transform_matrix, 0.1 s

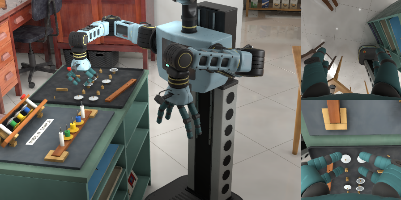R 350 -385 110, 1 1 -100, 59 -81 0, 32, tips 19 -24 109, 19 24 110, -19 24 109, -19 -24 110. L 518 402 276, 0 0 -100, 0 -100 0, 112, tips 19 66 131, 19 -66 131, -19 -66 131, -19 66 131. Base. Camera 1387 1266 947, -59 -68 -43, -74 67 -2
right matrix: 0.811 0.585 0.008 0.350 0.585 -0.811 0.006 -0.385 0.010 0.000 -1.000 0.110; gripper: 0.032; thumb: 0.019 -0.024 0.109; index: 0.019 0.024 0.110; middle: -0.019 0.024 0.109; ring: -0.019 -0.024 0.110
left matrix: 1.000 0.001 -0.003 0.518 0.001 -1.000 -0.001 0.402 -0.003 0.001 -1.000 0.276; gripper: 0.112; thumb: 0.019 0.066 0.131; index: 0.019 -0.066 0.131; middle: -0.019 -0.066 0.131; ring: -0.019 0.066 0.131
base: 0.000 0.000 0.000

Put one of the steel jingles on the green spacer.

right matrix: 0.811 0.585 0.000 0.305 0.585 -0.811 0.000 -0.437 0.000 0.000 -1.000 0.095; thumb: 0.019 -0.025 0.109; index: 0.019 0.025 0.110; middle: -0.019 0.025 0.109; ring: -0.019 -0.025 0.110
left matrix: 1.000 0.001 -0.004 0.518 0.001 -1.000 0.000 0.402 -0.004 0.000 -1.000 0.276
